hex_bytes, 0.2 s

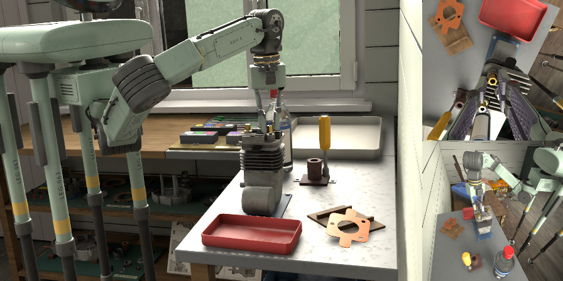R 124 302 1246, 0 100 0, -100 0 2, 20. Base. Camera 536, -2 26 97, 100 8 0

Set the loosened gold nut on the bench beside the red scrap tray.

8007FA8017FE7FF860D62800800800
